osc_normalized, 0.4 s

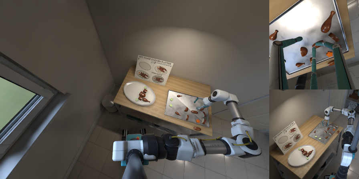R 349 -689 83, 0 1 -100, -98 -21 0, 42, tips 0 -56 200, 11 6 200, -11 6 199. Base. Camera 60 -15 1037, 49 -1 -87, -4 -100 -1

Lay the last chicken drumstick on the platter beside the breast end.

[-0.081, -0.415, -0.089, 0.000, 0.001, 0.125, 0.52, 0.000, 0.000, 0.000, 0.000, 0.000, 0.000, 0.000, 0.000, 0.000, 0.000, 0.000, 0.000]
